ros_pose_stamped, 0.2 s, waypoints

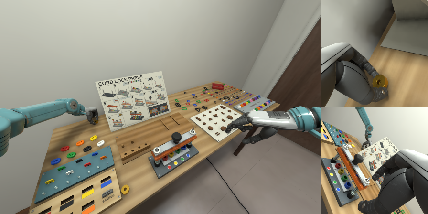R 441 -264 204, 16 34 -93, 39 84 37, 32, tips 15 14 124, 15 79 125, 6 44 74. L 716 424 16, 0 0 -100, -100 0 0, 12, tips 15 -26 124, 15 -63 125, 6 -44 71. Base. Head 0 35. Camera 199 0 497, 81 0 -58, 0 -100 0
right_pose: {position: {x: 0.4408, y: -0.2637, z: 0.2038}, orientation: {x: 0.211, y: 0.959, z: 0.186, w: 0.041}}
right_gripper: {position: 0.0318}
right_thumb: {thumb_x: 0.0147, thumb_y: 0.0143, thumb_z: 0.1242}
right_index: {index_x: 0.0151, index_y: 0.0788, index_z: 0.1252}
right_middle: {middle_x: 0.0062, middle_y: 0.0435, middle_z: 0.0738}
left_pose: {position: {x: 0.7159, y: 0.4243, z: 0.0161}, orientation: {x: 0.708, y: -0.707, z: -0.001, w: 0.001}}
left_gripper: {position: 0.0123}
left_thumb: {thumb_x: 0.0154, thumb_y: -0.0263, thumb_z: 0.1242}
left_index: {index_x: 0.0151, index_y: -0.0634, index_z: 0.1252}
left_middle: {middle_x: 0.0064, middle_y: -0.0440, middle_z: 0.0712}
base: {forward: 0.0000, left: 0.0000, turn_left: 0.000}
head: {pan: -0.001, tilt: 0.619}

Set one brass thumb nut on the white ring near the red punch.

right_pose: {position: {x: 0.4409, y: -0.2636, z: 0.2036}, orientation: {x: 0.211, y: 0.959, z: 0.187, w: 0.041}}
right_gripper: {position: 0.0325}
right_thumb: {thumb_x: 0.0145, thumb_y: 0.0132, thumb_z: 0.1243}
right_index: {index_x: 0.0150, index_y: 0.0788, index_z: 0.1252}
right_middle: {middle_x: 0.0062, middle_y: 0.0439, middle_z: 0.0735}
left_pose: {position: {x: 0.7159, y: 0.4243, z: 0.0236}, orientation: {x: 0.707, y: -0.707, z: 0.005, w: 0.001}}
left_gripper: {position: 0.0000}
left_thumb: {thumb_x: 0.0169, thumb_y: -0.0446, thumb_z: 0.1189}
left_index: {index_x: 0.0179, index_y: -0.0459, index_z: 0.1194}
left_middle: {middle_x: 0.0064, middle_y: -0.0441, middle_z: 0.0669}
base: {forward: 0.0001, left: -0.0005, turn_left: 0.000}
head: {pan: -0.002, tilt: 0.622}
